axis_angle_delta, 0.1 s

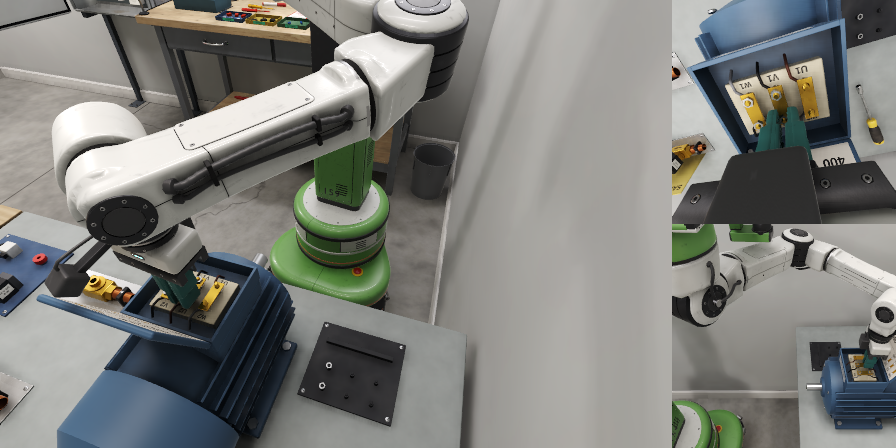R 764 107 259, 0 0 -100, -1 100 0, 9. Base. Camera 928 402 664, -64 -27 -71, -39 92 0

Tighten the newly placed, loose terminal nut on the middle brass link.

position: 0.0 0.0 0.1; rotation: 0.22 -0.21 0.95 0.1; gripper: 2.4
base: 0.0 0.0 0.0
